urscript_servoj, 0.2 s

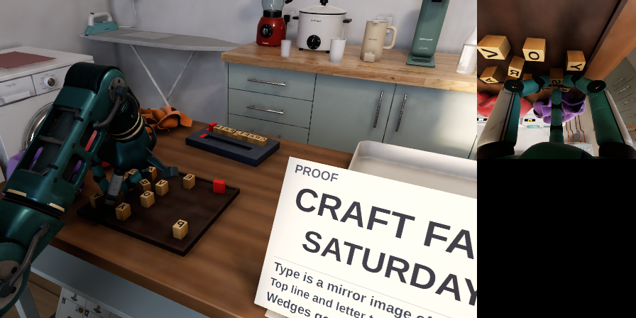R joints -7 -2 130 1 -94 -140, 384 103 40, -4 42 -91, -90 37 21, 20, tips 0 -20 152, 17 10 152, -13 7 149. Torso joints 689. Base. Camera 1 -355 406, 79 39 -47, 45 -89 2
servoj([-0.1241, -0.0350, 2.2641, 0.0185, -1.6400, -2.4473])
rq_move(221)
set_thumb([0.000, -0.020, 0.152])
set_index([0.017, 0.010, 0.152])
set_middle([-0.013, 0.007, 0.149])
set_torso([0.689])
set_base([0.000, 0.000, 0.0000])

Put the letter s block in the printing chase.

servoj([-0.1243, -0.0082, 2.3028, 0.0184, -1.7049, -2.4459])
rq_move(247)
set_thumb([0.000, -0.015, 0.150])
set_index([0.011, 0.006, 0.150])
set_middle([-0.013, 0.007, 0.150])
